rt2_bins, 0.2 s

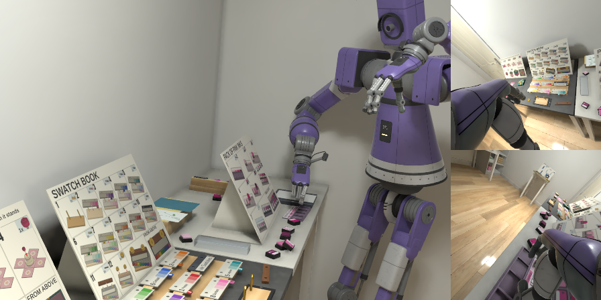R 259 -143 41, 1 0 -100, 64 77 0, 29, tips 16 16 107, 16 77 108, 6 44 74, -10 40 66. L 428 363 463, 0 0 -100, -100 0 0, 96, tips 15 12 123, 21 -106 124, 4 -106 125, -13 -107 122. Base. Camera 1490 1409 625, -49 -85 -21, -87 49 8

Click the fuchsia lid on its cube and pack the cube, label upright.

0 134 133 132 128 128 142 178 128 128 128 128 128 128 128 128 128 128 128 128 128 128 128 128 128 128 0 128 128 128 128 128 128 128 128 128 128 128 128 128 128 128
